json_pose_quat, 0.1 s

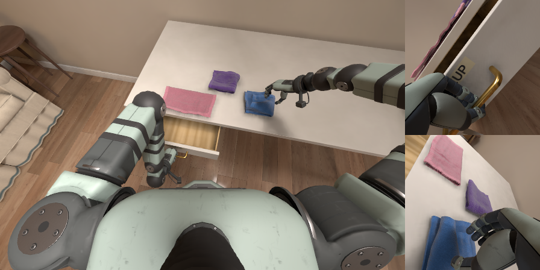R 519 -308 924, 0 1 -100, 70 71 1, 37, tips 13 15 104, 18 64 105, 3 64 105, -10 64 102. L 323 141 709, 25 -5 -97, -95 21 -25, 0, tips 13 -36 103, 18 -43 106, 4 -41 104, -10 -45 101. Base. Head 0 66. Camera 117 -1 1445, 40 0 -91, 0 -100 0
{"right": {"position": [0.519, -0.308, 0.924], "rotation": [0.002, -0.381, -0.925, -0.004], "gripper": 0.037, "thumb": [0.013, 0.015, 0.104], "index": [0.018, 0.064, 0.105], "middle": [0.003, 0.064, 0.105], "ring": [-0.010, 0.064, 0.102]}, "left": {"position": [0.323, 0.141, 0.709], "rotation": [0.083, -0.622, 0.772, -0.097], "gripper": 0.000, "thumb": [0.013, -0.036, 0.103], "index": [0.018, -0.043, 0.106], "middle": [0.004, -0.041, 0.104], "ring": [-0.010, -0.045, 0.101]}, "base": [0.000, 0.000, 0.000], "head": [-0.001, 1.150]}

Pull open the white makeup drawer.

{"right": {"position": [0.518, -0.308, 0.924], "rotation": [0.001, -0.381, -0.925, -0.004]}, "left": {"position": [0.304, 0.143, 0.710], "rotation": [0.073, -0.624, 0.774, -0.083], "thumb": [0.019, -0.068, 0.084], "index": [0.015, -0.017, 0.090], "middle": [0.004, -0.034, 0.100], "ring": [-0.010, -0.041, 0.100]}}
